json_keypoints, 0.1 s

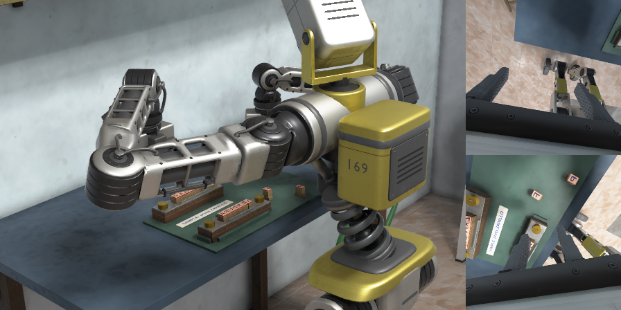R 394 -197 156, 0 0 -100, -76 -64 0, 45. L 287 295 272, 0 0 -100, 0 -100 0, 110. Base. Camera -811 1214 895, 64 -68 -37, -74 -68 -3
{"right": {"points": [394.1, -196.7, 276.4, 419.3, -176.2, 156.4, 369.3, -218.3, 156.5]}, "left": {"points": [286.7, 295.1, 392.1, 286.7, 230.1, 272.1, 286.7, 360.1, 272.1]}, "base": [0.0, 0.0, 0.000]}

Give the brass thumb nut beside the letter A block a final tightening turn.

{"right": {"points": [394.1, -165.7, 271.1, 412.4, -143.2, 151.1, 376.2, -189.0, 151.2]}, "left": {"points": [286.9, 295.2, 391.7, 286.9, 230.2, 271.7, 286.9, 360.2, 271.7]}}
